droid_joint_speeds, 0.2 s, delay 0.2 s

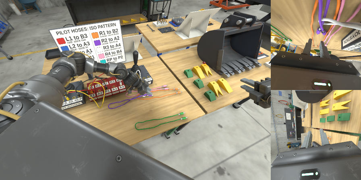R joints 79 65 -88 116 -21 -28 -20, 635 -303 305, 83 35 -44, -20 -56 -81, 27. L joints 67 39 -99 94 -26 -9 72, 577 127 62, 33 -58 -74, 87 49 0, 27. Torso joints 803. Base. Head 25 53. Camera 118 30 691, 54 26 -80, 42 -91 0

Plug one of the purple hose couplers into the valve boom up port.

[-0.01, 0.00, 0.00, -0.02, 0.01, 0.02, -0.01, 0.75, 0.02, -0.32, -0.03, -0.40, -0.17, 0.10, 0.03, 0.84, 0.000, 0.000, 0.000, 0.00, 0.00, 0.00]
